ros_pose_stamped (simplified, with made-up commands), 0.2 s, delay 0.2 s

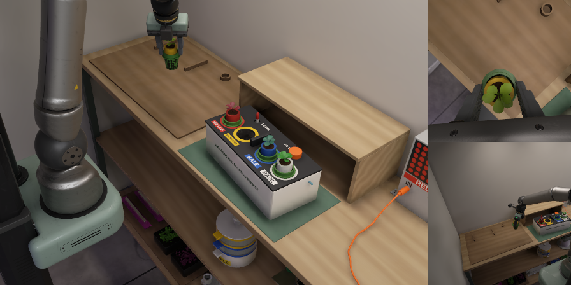R 470 209 214, 17 20 -97, 77 -64 1, 47. Base. Camera -201 -912 921, 46 62 -63, 80 -59 0
pose: {position: {x: 0.4702, y: 0.2086, z: 0.2145}, orientation: {x: -0.898, y: -0.420, z: -0.121, w: 0.053}}
gripper: {position: 0.0468}
base: {forward: 0.0000, left: 0.0000, turn_left: 0.000}

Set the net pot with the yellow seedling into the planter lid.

pose: {position: {x: 0.4664, y: 0.1070, z: 0.2324}, orientation: {x: -0.898, y: -0.420, z: -0.119, w: 0.052}}
gripper: {position: 0.0449}
base: {forward: 0.0000, left: -0.0002, turn_left: 0.000}
